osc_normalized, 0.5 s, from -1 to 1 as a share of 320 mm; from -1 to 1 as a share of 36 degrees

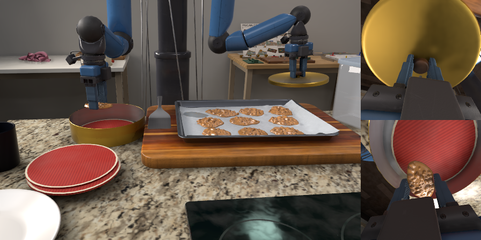R 414 -266 84, 1 0 -100, 96 -29 1, 51. L 185 490 115, 3 10 -99, 7 -99 -9, 30. Base. Camera 1324 -80 369, -93 8 -36, 8 100 0

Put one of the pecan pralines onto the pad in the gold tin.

[0.002, -0.002, -0.182, 0.002, 0.006, -0.001, -0.41, 0.000, 0.000, 0.000, 0.000, 0.000, 0.000, 1.00, 0.000, 0.000, 0.000]
